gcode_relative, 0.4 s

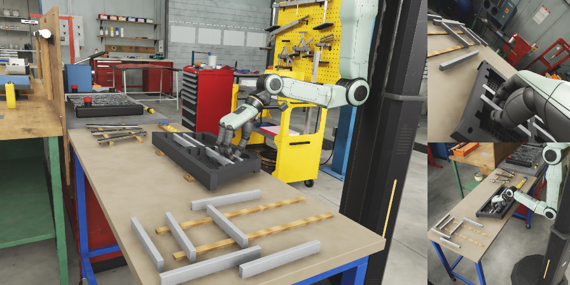R 476 138 65, 6 1 -100, 91 41 6, 10, tips 20 42 148, 31 71 150, 8 71 150, -13 51 67. Base. Camera 667 1161 398, -12 -95 -28, -99 11 5

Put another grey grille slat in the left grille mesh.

G91 G1 X0.4 Y3.2 Z25.7 A0.0 B0.0 C1.0 S23.7
M100 (thumb) -0.1 -8.2 0.2
M100 (index) 0.2 6.5 0.2
M100 (middle) 0.1 6.9 0.4
M100 (ring) 0.0 -0.6 5.8
